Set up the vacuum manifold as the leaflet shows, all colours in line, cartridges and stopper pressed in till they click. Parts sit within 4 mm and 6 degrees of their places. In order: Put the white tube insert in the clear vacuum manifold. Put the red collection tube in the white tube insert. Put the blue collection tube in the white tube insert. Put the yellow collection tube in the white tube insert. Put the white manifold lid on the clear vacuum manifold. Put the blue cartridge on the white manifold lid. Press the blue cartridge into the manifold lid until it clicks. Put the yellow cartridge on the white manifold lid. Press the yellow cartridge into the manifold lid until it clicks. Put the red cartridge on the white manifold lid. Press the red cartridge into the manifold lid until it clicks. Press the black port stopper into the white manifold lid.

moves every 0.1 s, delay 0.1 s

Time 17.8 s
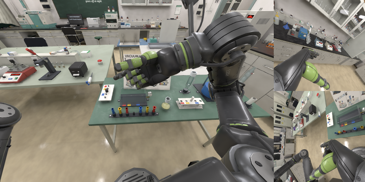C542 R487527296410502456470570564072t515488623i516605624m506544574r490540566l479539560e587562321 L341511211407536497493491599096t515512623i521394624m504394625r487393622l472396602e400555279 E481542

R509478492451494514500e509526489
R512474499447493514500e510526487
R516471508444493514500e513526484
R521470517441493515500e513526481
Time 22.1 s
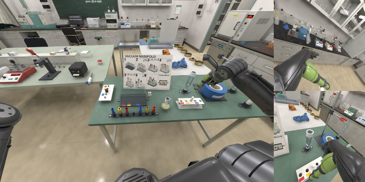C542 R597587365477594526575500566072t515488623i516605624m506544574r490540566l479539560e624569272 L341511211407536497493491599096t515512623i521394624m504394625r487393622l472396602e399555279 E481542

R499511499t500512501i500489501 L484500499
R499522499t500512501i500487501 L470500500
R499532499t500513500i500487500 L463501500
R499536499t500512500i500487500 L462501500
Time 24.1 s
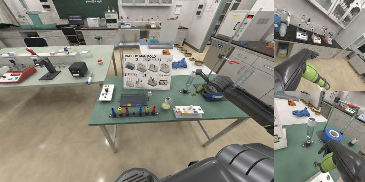C542 R597606365477594526575500566018t515524624i515570625m506543575r490540566l478539560e624574268 L256519208409540514511491599096t515512623i521394624m504394625r487393622l472396602e371531230 E481542

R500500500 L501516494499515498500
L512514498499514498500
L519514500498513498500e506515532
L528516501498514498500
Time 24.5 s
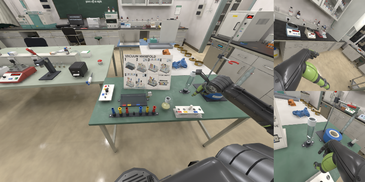C542 R597606365478594526575500566018t515524624i515570625m506543575r490540567l479539560e625574268 L258526207415542532532491595096t515512623i521394624m504394625r487393622l472396602e371539235 E481542

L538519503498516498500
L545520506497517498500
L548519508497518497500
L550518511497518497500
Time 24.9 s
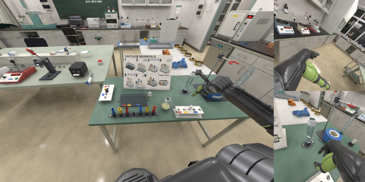C542 R597606365478594526575500566018t515524624i515570625m506543575r490540567l479539560e624574268 L274535210426545549552493585096t515512623i521394624m504394625r487393622l472396602e375544249 E481542

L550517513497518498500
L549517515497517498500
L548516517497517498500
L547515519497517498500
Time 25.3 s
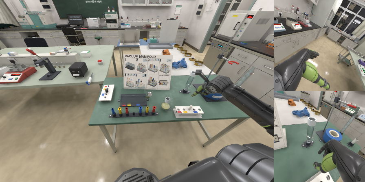C542 R597606365477594526575500566018t515524624i515570625m506543575r490540567l479539560e624574268 L295544217441549564572495570096t515512623i521394624m504394625r487393622l472396602e381547259 E481542

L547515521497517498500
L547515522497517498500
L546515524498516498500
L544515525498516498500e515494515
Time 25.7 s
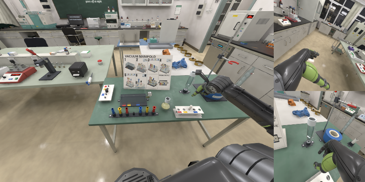C542 R597606365477594526575500566018t515524624i515570625m506543575r490540567l479539560e624574268 L316551227458553574586496551096t515512623i521394624m504394625r487393622l472396602e386550266 E481542

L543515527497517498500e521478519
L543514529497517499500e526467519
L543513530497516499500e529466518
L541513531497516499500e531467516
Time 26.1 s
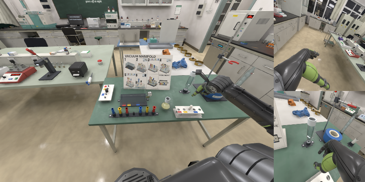C542 R597606365477594526575500566018t515524624i515570625m506543575r490540567l479539560e624574268 L335558239477556579595497530096t515512623i521394624m504394625r487393622l472396602e395543274 E481542

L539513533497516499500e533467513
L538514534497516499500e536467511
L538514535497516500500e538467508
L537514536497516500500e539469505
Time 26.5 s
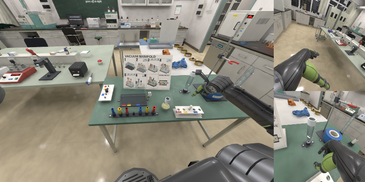C542 R597606365477594526575500566018t515524624i515570625m506543575r490540567l479539560e624573268 L353565254495560580600497508096t515512623i521394624m504394625r487393622l472396602e409529280 E481542

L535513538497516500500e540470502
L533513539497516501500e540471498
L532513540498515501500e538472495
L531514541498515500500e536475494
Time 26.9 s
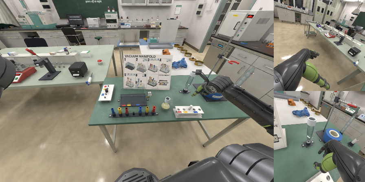C542 R597606365477594526575500566018t515524624i515570625m506543575r490540567l479539560e624573268 L368571271513563577599498485096t515512623i521394624m504394625r487393622l472396602e426516282 E481542

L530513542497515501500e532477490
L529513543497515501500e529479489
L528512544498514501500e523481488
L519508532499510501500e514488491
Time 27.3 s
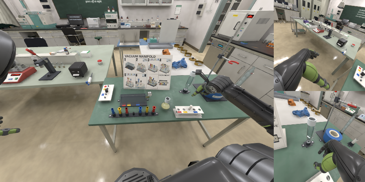C542 R597606365477594526575500566018t515524624i515570625m506543575r490540567l479539560e624573268 L382577290529566570593498463096t515512623i521394624m504394625r487393622l472396602e440506278 E481542

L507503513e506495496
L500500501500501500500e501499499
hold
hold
